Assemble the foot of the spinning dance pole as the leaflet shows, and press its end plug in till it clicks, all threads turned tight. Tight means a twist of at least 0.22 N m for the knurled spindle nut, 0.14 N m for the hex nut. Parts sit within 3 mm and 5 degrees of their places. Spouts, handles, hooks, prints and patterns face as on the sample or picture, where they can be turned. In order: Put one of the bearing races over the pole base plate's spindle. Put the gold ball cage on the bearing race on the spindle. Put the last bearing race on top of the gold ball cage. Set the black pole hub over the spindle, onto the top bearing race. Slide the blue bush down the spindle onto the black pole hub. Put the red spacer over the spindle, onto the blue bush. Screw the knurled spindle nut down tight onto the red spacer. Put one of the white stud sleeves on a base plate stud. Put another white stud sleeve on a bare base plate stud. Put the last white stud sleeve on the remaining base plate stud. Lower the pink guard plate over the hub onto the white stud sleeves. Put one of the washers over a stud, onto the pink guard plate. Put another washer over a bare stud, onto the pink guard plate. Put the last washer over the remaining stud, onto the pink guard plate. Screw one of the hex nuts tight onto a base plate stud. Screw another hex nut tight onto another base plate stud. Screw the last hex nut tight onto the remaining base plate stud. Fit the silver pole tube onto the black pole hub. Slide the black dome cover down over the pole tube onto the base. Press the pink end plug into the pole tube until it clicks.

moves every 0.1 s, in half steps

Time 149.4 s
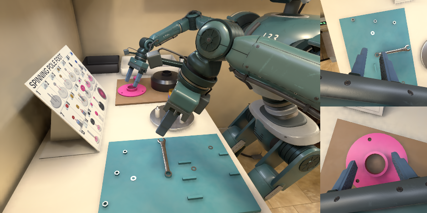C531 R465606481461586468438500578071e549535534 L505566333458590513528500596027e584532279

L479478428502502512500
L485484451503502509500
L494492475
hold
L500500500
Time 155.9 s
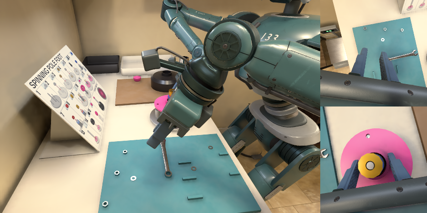C531 R516598421451587494488500599057e516519488 L501563321452587515529500596027e590534277

R500504500
R500508500502502500500
R500510500
R500510500
R500508500500502500500
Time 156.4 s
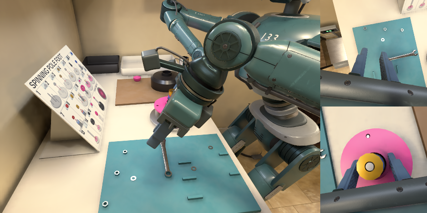C531 R515601421450587495489499599057e515521486 L501563321452587515529500596027e590534277

R500508500
R500508500500502500500
R500510500
R500510500500502500500
hold
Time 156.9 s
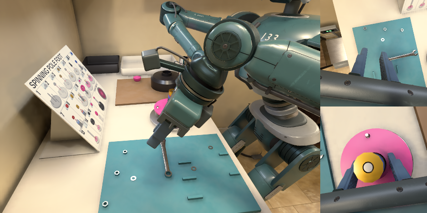C531 R515603421450587496491499600057e514523485 L501563321452587515529500596027e590534277

R500502500
hold
hold
R500498500500500500500
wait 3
R500500500500500500510 L495516507497500495500
R500500500500500500509 L488538514496502489500
L476566525493502481500
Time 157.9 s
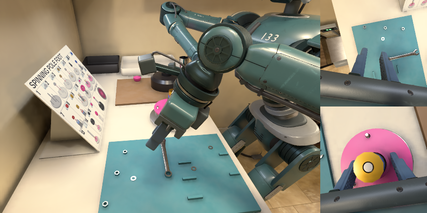C531 R515603421450587496491499600066e514523486 L500566323455588514530500596027e587534278

R500498500 L470586534492504476500
R504480501 L467598539490504472500
R508458501 L465600539490504472500
R506430503 L465600539491504470500
R499410508500498500500e531442537 L467600539490504472500e410518555
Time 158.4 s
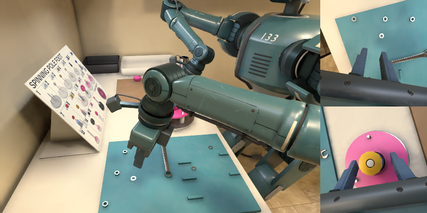C531 R516595422450587496490499600066e516518488 L492591332479597508533500594027e565537287

R477410519500492500500e542450565 L467596539490504472500e415520561
R453422531500486500500e551470589 L470588536490504476500
R436438547500482500500e558494604 L477568529491502480500
R434446560500478500500 L485546520494502487500
R438452569500476500500 L493522509
